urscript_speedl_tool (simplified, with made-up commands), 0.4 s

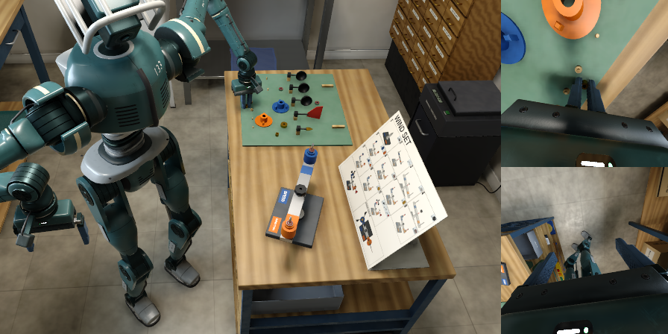R -406 882 561, 0 100 -1, -98 -1 -19, 110. L 27 1161 1403, 2 100 0, -95 2 -32, 11. Base. Camera 1182, 3 74 67, 100 -4 0

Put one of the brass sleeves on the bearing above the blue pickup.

right: speedl(in_tool([0.000, 0.000, 0.000, 0.00, 0.00, 0.00]), a=5)
right: rq_move(0)
left: speedl(in_tool([0.004, -0.001, -0.038, 0.00, 0.00, 0.00]), a=5)
left: rq_move(255)
set_base([0.000, 0.000, 0.000])
